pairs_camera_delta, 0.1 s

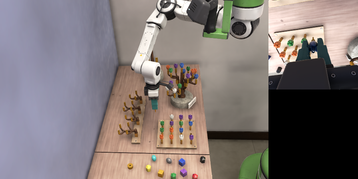R 108 83 1533, 12 79 60, 7 -61 79, 20. Base. Camera 1149, -10 -79 -60

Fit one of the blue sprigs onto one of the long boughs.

position x=-47 y=-14 z=+27 rotation rx=-0.5 ry=-3.5 rz=-2.7 grip=-19 | base forward=+0 left=+0 turn_left=+0.0
